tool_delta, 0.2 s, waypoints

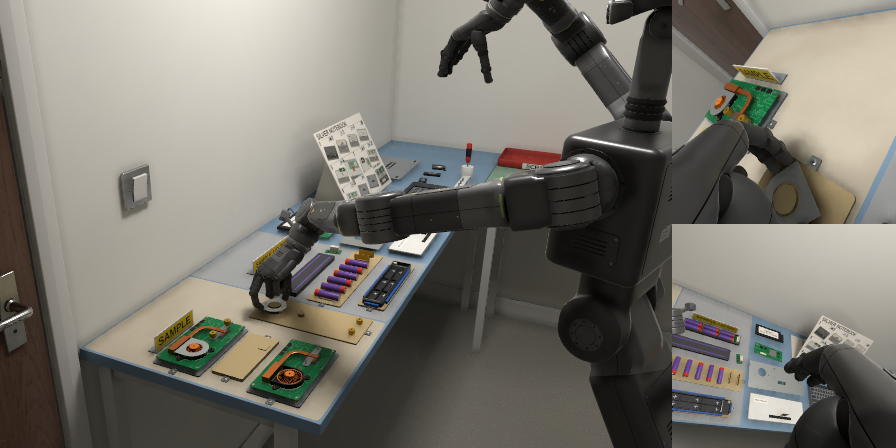R 285 174 1334, 0 100 0, -70 0 71, 96, tips 15 -12 123, 21 106 124, 4 106 125, -13 107 122, -28 104 102. L -134 698 1261, -2 100 -1, 80 2 60, 56, tips 15 -11 124, 24 -83 126, 6 -82 125, -10 -41 66, -22 -40 59. Base. Camera 725, 1 37 93, 100 -3 0

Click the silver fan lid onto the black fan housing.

R500500500 L499500500500500500493t500495500i500505500m500506500r500500500l500500499 B500500500
